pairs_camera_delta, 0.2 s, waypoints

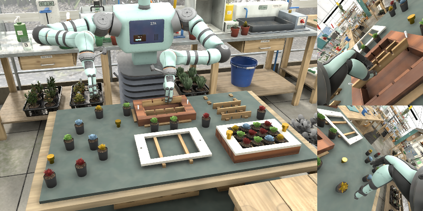R -274 -74 1203, 0 87 49, 21 48 -85, 81, tips 13 -10 103, 18 89 104, 3 90 105. L 39 -26 1331, -7 91 40, -17 -41 90, 1, tips 13 -30 104, 17 -43 105, 3 -43 106. Base. Camera 699, 0 -87 -49

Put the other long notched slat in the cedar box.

R: position x=+0 y=+0 z=+0 thumb thumb_x=+0 thumb_y=+0 thumb_z=+0 index index_x=+0 index_y=+0 index_z=+0 middle middle_x=+0 middle_y=+0 middle_z=+0 | L: position x=+2 y=+2 z=+0 rotation rx=+0.2 ry=+0.8 rz=-0.4 grip=-1 thumb thumb_x=+1 thumb_y=-10 thumb_z=-3 index index_x=-1 index_y=+5 index_z=-2 middle middle_x=+0 middle_y=+3 middle_z=-1 | base forward=+0 left=+0 turn_left=+0.0
